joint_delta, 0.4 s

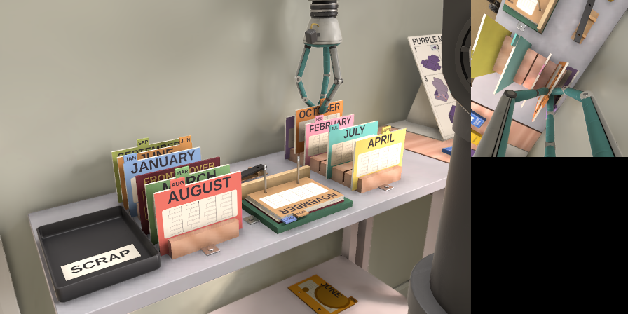R joints 50 44 -58 76 62 -85 24, 621 -392 907, 0 0 -100, 100 1 0, 1, tips 0 -8 199, 6 4 199, -4 4 199. Torso joints 532. Base. Camera -93 255 1144, 81 -47 -35, -51 -86 -2

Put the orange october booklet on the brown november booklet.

R555544536581563404540519t500519492i478487490m522484488 B500500500
